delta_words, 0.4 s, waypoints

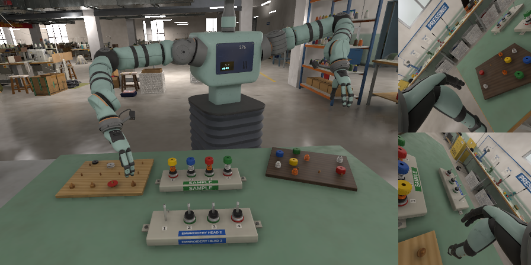R -225 352 614, -1 100 0, 51 0 -86, 52, tips 13 6 105, 20 71 105, 6 71 105. L 521 251 897, 0 100 0, -1 0 100, 81, tips 13 10 103, 18 -89 104, 3 -90 105. Base. Camera 457, -1 37 93, 100 3 0

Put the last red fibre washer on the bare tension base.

R left 68 down 54 away 47 tipaway 0t500500500i500500500m500500500 L right 0 tipaway 0
